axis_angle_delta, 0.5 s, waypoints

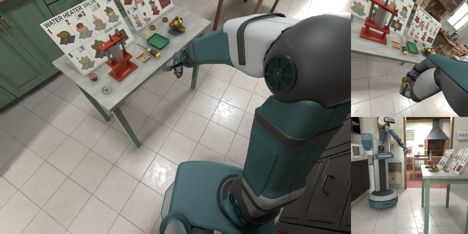R 507 283 1005, -3 6 -100, 91 42 0, 10, tips 16 33 124, 21 60 125, 4 57 126. Base. Head 12 62. Camera 3 187 1557, 46 10 -88, 21 -98 0

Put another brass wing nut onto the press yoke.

position: 0.0 0.1 7.7; rotation: 0.66 0.46 0.59 0.1; gripper: 0.0; thumb: -0.1 0.7 -0.2; index: 0.0 -0.4 -0.1; middle: 0.0 -0.4 -0.2
base: 0.0 0.0 0.0
head: 0.1 0.0
